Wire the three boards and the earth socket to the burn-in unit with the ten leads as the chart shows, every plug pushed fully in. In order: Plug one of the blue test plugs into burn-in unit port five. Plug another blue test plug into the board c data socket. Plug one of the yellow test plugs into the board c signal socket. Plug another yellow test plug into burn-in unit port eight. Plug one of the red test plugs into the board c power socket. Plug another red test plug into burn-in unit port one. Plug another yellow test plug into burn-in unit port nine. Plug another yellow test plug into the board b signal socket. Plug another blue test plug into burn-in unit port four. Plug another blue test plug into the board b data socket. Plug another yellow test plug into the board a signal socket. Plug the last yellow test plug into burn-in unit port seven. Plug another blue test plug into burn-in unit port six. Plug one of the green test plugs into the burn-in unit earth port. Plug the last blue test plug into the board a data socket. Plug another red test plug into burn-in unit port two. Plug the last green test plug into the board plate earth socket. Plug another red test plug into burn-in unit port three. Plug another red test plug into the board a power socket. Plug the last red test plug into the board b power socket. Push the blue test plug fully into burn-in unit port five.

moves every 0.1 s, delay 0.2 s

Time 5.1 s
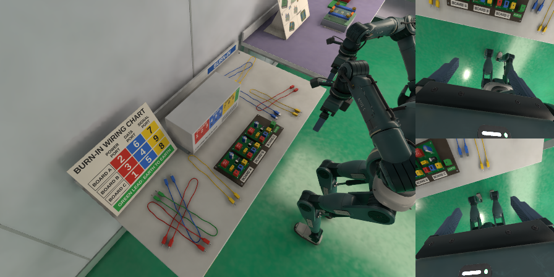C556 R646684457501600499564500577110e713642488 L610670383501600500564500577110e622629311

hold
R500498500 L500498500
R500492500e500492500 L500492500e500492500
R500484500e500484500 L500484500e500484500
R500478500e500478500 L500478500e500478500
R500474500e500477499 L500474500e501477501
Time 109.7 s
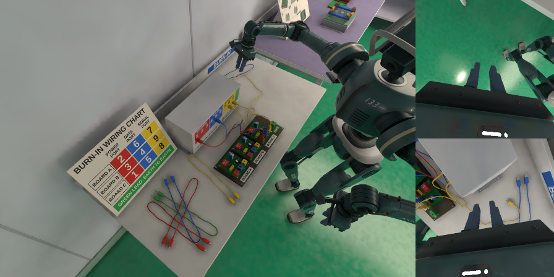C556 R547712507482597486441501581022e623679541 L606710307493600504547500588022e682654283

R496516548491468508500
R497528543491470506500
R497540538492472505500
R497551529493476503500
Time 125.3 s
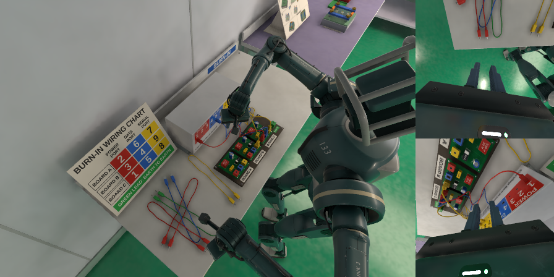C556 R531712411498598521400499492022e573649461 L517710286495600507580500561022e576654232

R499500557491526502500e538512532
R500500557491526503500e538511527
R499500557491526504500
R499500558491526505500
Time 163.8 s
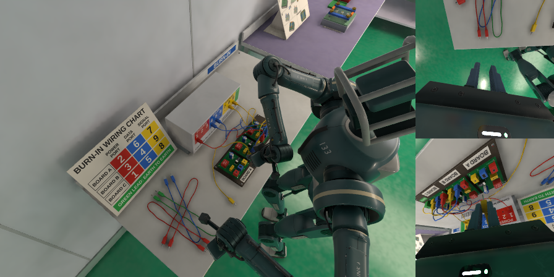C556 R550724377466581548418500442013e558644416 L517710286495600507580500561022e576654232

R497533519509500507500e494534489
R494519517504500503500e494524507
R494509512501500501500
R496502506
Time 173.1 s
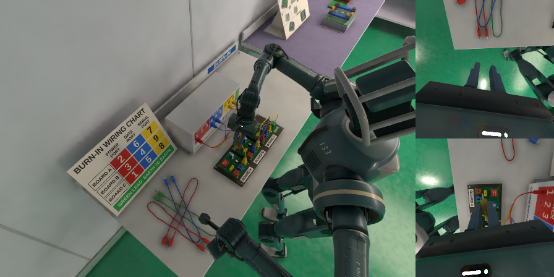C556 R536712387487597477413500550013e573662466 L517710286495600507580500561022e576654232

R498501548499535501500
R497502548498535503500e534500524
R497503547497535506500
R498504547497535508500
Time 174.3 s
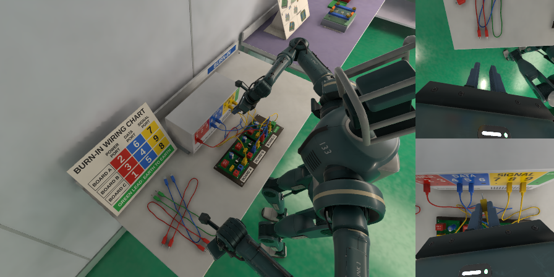C556 R538727443457588522546500589013e608669488 L517710286495600507580500561022e576654232

R493525514500506500500
R494514508500502500500
R496505504
R498501501
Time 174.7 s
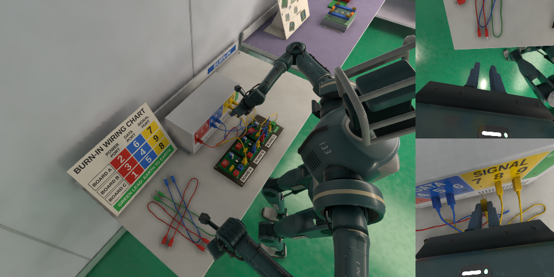C556 R537740451461587530560500580013e608675488 L517710286495600507580500561022e576654232

hold
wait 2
R499500500
R497500502
R495500503
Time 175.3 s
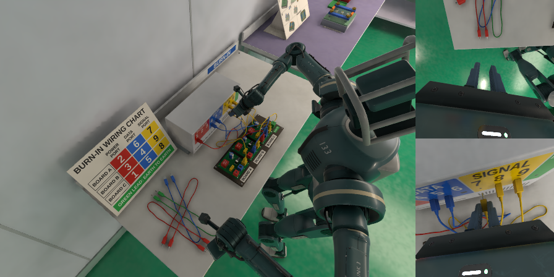C556 R537741451461587530560500580013e608675488 L517710286495600507580500561022e576654232

R495500503
R495500502
R495500503
R496500503
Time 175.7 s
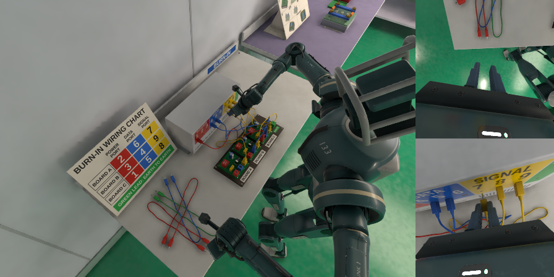C556 R535741452461587530560500580013e607675488 L517710286495600507580500561022e576654232

R496500503
R495501504
R494501504
R494501504
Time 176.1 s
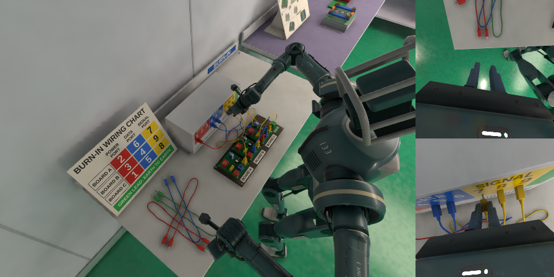C556 R533741453461587530560500580013e607675488 L517710286495600507580500561022e576654232

R494501504
R493501505501500501500
R491501506501500502500
R490501507
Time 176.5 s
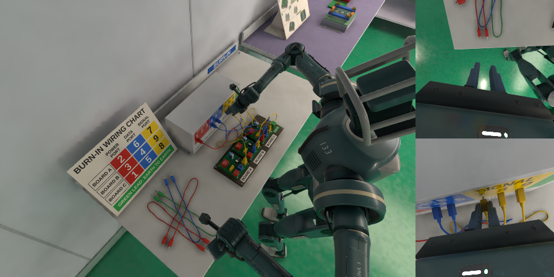C556 R532741454462587530560500580013e606675487 L517710286495600507580500561022e576654232

R490501508
hold
R492501506
hold
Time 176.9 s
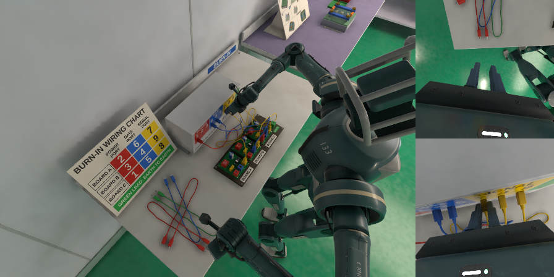C556 R531741455461587530560500580013e606675487 L517710286495600507580500561022e576654232

hold
R496499503
R500498501501500502510e502496501
R500498500501500502509
hold
R501500500
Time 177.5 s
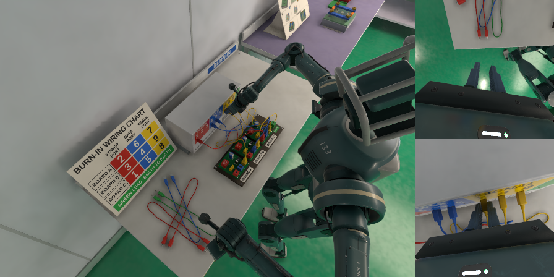C556 R531741455461587530560500580013e606675487 L517710286495600507580500561022e576654232

R501499500
R503492498
R505482496
R509466494500498500500
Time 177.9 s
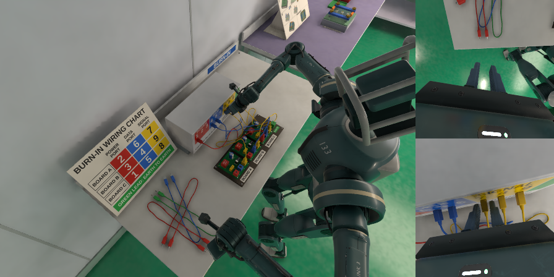C556 R531740455460587530560500580022e607674488 L517710286495600507580500561022e576654232

R513453495500496499500
R515446500499492498500
R518447507498486496500
R525457514496479491500
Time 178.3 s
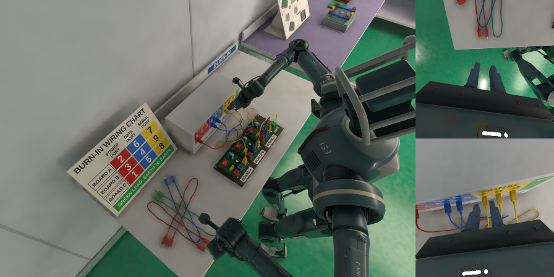C556 R535727453459587529558500582022e611670489 L517710286495600507580500561022e576654232

R532468519495475487500
R535471521495474484500
R533470519496474482500
R527471516497477482500
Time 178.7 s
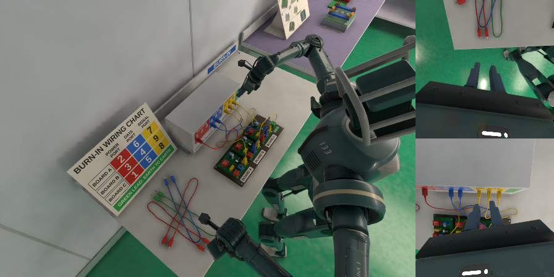C556 R545709458463592514534499594022e627667491 L517710286495600507580500561022e576654232

R521476512499482484500
R513484508500488488500
R507490505500492492500
R503496502500496495500
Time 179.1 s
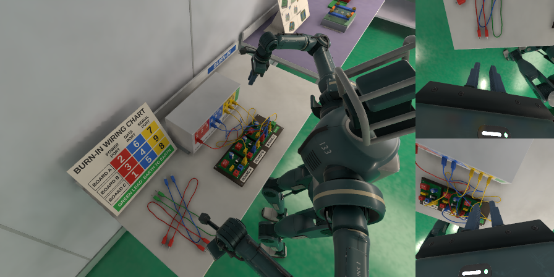C556 R557697465484599501502500600022e631666491 L517710286495600507580500561022e576654232

hold
hold
hold
hold
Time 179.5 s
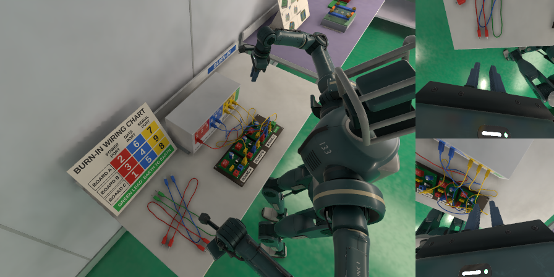C556 R558694466491600500494500600022e629665491 L517710286495600507580500561022e576654232

R500498500e502496500 L500498500
R500491500e502488500 L500491500e500491500
R500482500e501481500 L500483500e500483500
R500478500e500478500 L500478500e500478500
R500478500e501478500 L500478500e500478500
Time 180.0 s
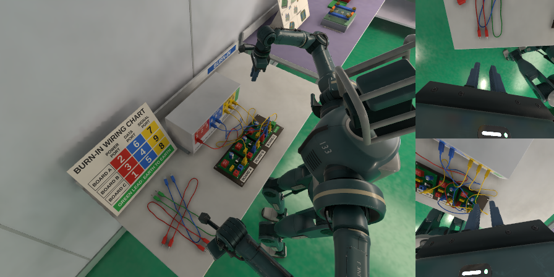C556 R558693466492600500494500600022e629662491 L517709286495600507580500561022e576652232

R500483500e501482500 L500483500e500482500
R500491500e501490500 L500491500e500490500
hold
hold
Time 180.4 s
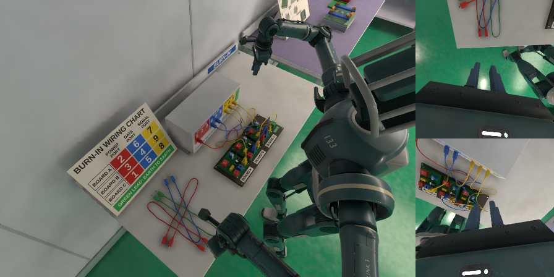C556 R558684466491600500494500600022e629654491 L517700286495600507580500561022e576644232

hold
hold
B500501498
B501503490
B502507478
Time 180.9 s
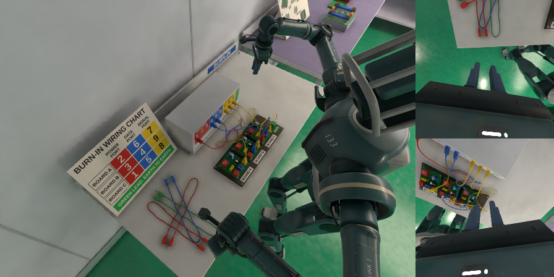C556 R559683466492600500494500600022e629653491 L517699286495600507580500561022e576643232

B504511464
B505515452
B506519441
B507521433
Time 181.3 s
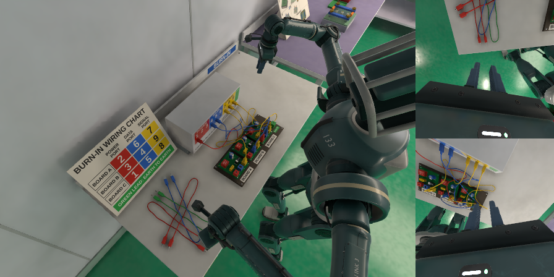C556 R565683468491600500502500600022e636653488 L510699292495600507584500554022e567643233

B508523427
B509524424
B509525422
B509524423
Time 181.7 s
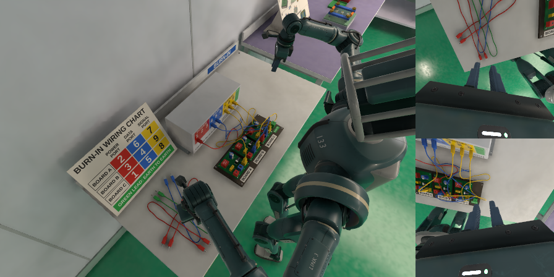C556 R584683471492600502522500598022e656653477 L495699309497600508593500536022e540643240

B508522428
B507520434
B506518443
B505515454
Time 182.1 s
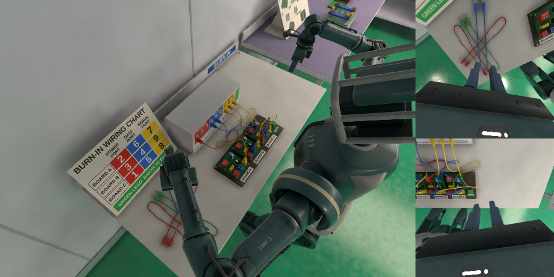C556 R604683469492600504543500590022e677653460 L482699331499600508599500515022e510643254

B504511465
B502506478
hold
hold
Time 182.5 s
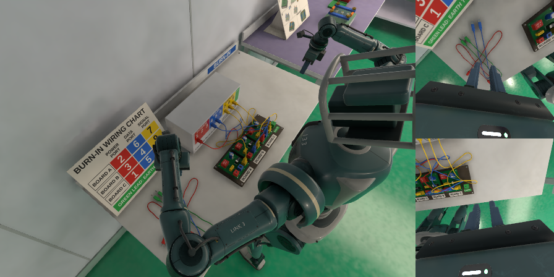C556 R615683466493600505554500584022e687653446 L476699345500600508600500502022e493643267

hold
hold
hold
hold
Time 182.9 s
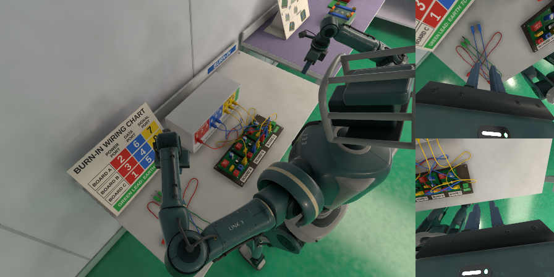C556 R616683466493600505554500584022e688653445 L476699346500600509600500502022e492643268

hold
L499500499
L497501498501498501500
L494502497502496501500e502503496
L491503496502494502500e503502494
L488504495503492502500e504504492
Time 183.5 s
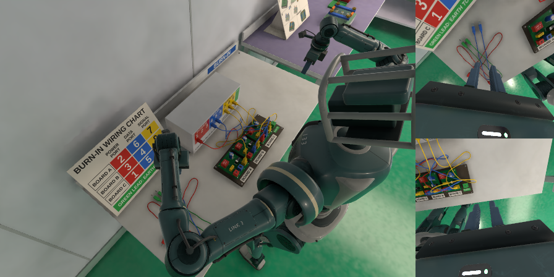C556 R616683466493600505555500584022e688653445 L476699346499600509600500503022e492644267

L486505494504491503500e504509491
L485506494505490503500e505511489
L485508495506489503500e504515491
L485510497506489503500e504517490
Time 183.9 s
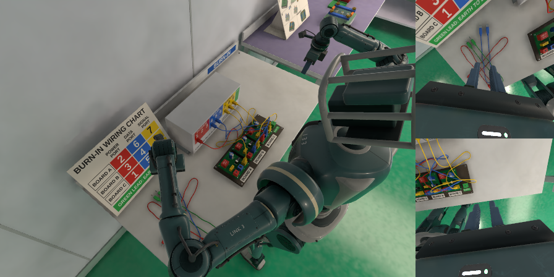C556 R616683466493600505555500584022e688653445 L471701344495599513599503513022e494646264

L486512500507490502500e503516493
L487513503507490502500
L488513507507490502500e499520497
Re500498500 L490513511508492502500e499521500
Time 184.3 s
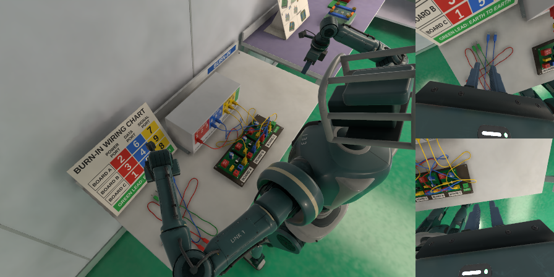C556 R616683466493600505555500584022e688653445 L465705343489597521596504529022e495652260

L492513514508493502500e498521501
L494512518508494502500e496522505
L496509521507496502500e494515508
L497507523507497502500e494513510
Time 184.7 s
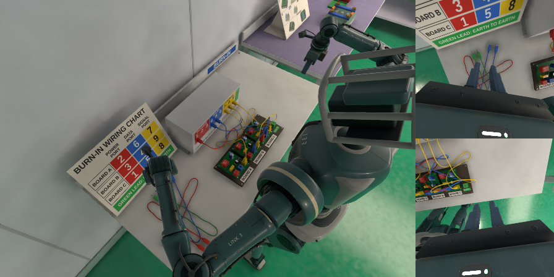C556 R616683466493600505555500584022e688652445 L461711348483593531591502542022e495661260

L499506523506498502500e494511510
L500506522505499502500e494509510
L500502521505499502500e495508509
L501502518504500502500e495506510
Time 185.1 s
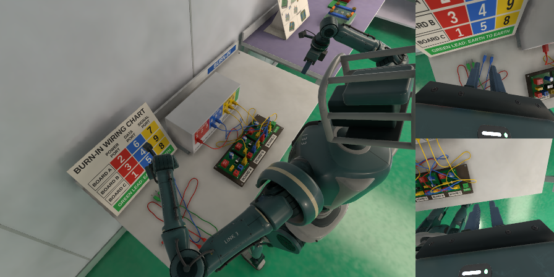C556 R616683466493600505555500584022e688653445 L460714358480590539589500546022e493668264

L501501514503500501500e496504508
L501500510502500501500e497501505
L501500506
hold
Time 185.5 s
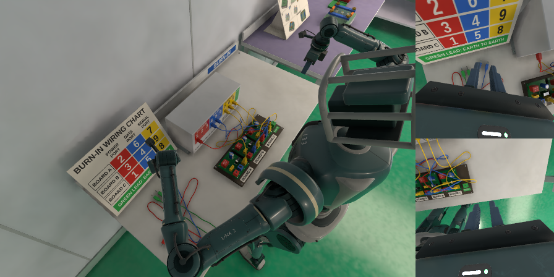C556 R616683466493600505555500584022e688652445 L460715365478587543589500546022e491671268

hold
hold
L500508500
L500518500
L500533500
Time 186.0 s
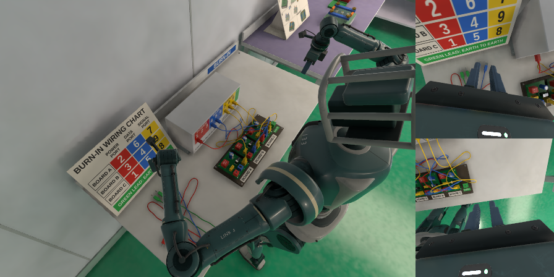C556 R616683466493600505555500584022e688653445 L460715366477587544589500546022e490671269

L500544500
L500551499
L500551499
L501546499
